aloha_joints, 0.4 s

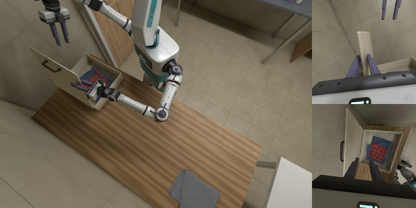R joints 142 31 -97 54 114 -107 98, 519 -250 479, 39 15 -91, -85 -33 -42, 41. L joints 88 36 -74 98 -109 16 4, 607 -57 367, 55 -84 0, -81 -53 -25, 29. Torso joints 269. Base. Camera 462 571 1119, -19 -27 -94, -79 62 -1
[1.534, 0.622, -1.289, 1.709, -1.905, 0.277, 0.078, 0.23, 2.477, 0.549, -1.695, 0.951, 1.985, -1.865, 1.705, 0.32, 0.269, 0.000, 0.000, 0.000]

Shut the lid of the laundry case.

[1.475, 0.620, -1.230, 1.790, -2.094, 0.339, 0.149, 0.23, 2.477, 0.549, -1.695, 0.950, 1.985, -1.866, 1.704, 0.32, 0.269, 0.000, 0.000, 0.000]
